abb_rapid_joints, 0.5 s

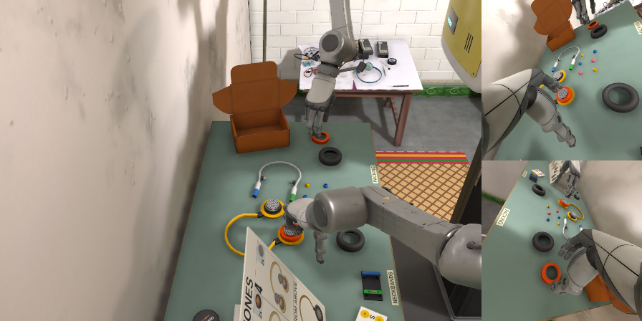R joints 56 66 -119 122 -21 -25 81, 377 -183 54, -1 -1 -100, 50 87 -1, 59, tips 13 13 134, 25 88 135, 7 88 135, -11 44 71. L joints 30 71 -74 123 41 -28 12, 451 247 66, 0 0 -100, -50 87 0, 104, tips 9 10 133, 26 -112 135, 6 -112 135, -11 -44 71. Torso joints 850. Camera 528 898 887, 7 -74 -67, -100 -3 -6
T_ROB_R: MoveAbsJ [55.5,66.0,-118.8,122.4,-20.8,-24.6,81.5], vmax, fine, tool0;
T_ROB_R: g_MoveTo 58.5;
T_ROB_R: Set_thumb [12.5,13.5,133.9];
T_ROB_R: Set_index [25.4,88.0,135.5];
T_ROB_R: Set_middle [6.6,88.3,135.1];
T_ROB_R: Set_ring [-11.2,43.6,71.2];
T_ROB_L: MoveAbsJ [29.5,71.2,-74.3,123.2,40.9,-27.5,12.4], vmax, fine, tool0;
T_ROB_L: g_MoveTo 103.7;
T_ROB_L: Set_thumb [8.8,9.9,133.1];
T_ROB_L: Set_index [25.9,-112.4,134.9];
T_ROB_L: Set_middle [6.4,-112.4,135.5];
T_ROB_L: Set_ring [-10.6,-43.6,71.0];
Set_torso [849.9];

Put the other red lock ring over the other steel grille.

T_ROB_R: MoveAbsJ [49.4,63.6,-114.5,116.6,-23.7,-22.4,81.8], vmax, fine, tool0;
T_ROB_R: Set_thumb [12.6,13.2,133.9];
T_ROB_R: Set_index [25.5,87.6,135.5];
T_ROB_R: Set_middle [7.3,87.9,135.5];
T_ROB_R: Set_ring [-11.4,43.5,71.1];
T_ROB_L: Set_thumb [9.0,9.9,133.1];
T_ROB_L: Set_index [25.1,-112.3,134.9];
T_ROB_L: Set_middle [6.4,-112.5,135.4];
T_ROB_L: Set_ring [-10.6,-43.6,70.6];
